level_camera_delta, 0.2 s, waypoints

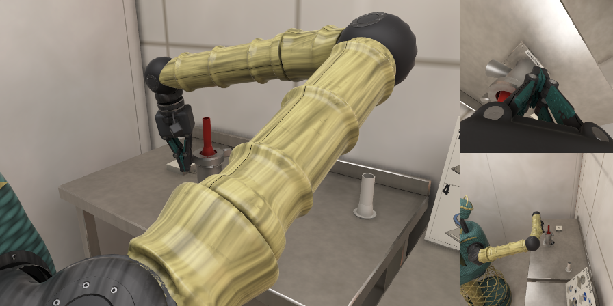R -125 391 948, 13 98 15, -99 11 13, 0. Base. Camera 545, -1 36 93, 100 3 0

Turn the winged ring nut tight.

R489500524493500495500 B500500500
